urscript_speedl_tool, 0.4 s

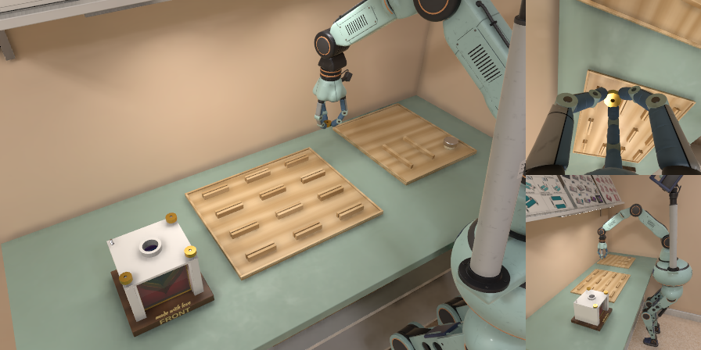R 169 735 1166, 0 100 1, 29 0 -96, 20, tips 0 -18 146, 15 8 146, -15 9 146. Base. Camera 876, -2 62 78, 100 4 0

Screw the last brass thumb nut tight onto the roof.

speedl(in_tool([-0.209, 0.100, -0.027, 0.01, -0.01, -0.57]), a=5)
rq_move(246)
set_thumb([0.000, 0.000, 0.000])
set_index([0.000, 0.000, 0.000])
set_middle([0.000, 0.000, 0.000])
set_base([0.000, 0.000, 0.000])
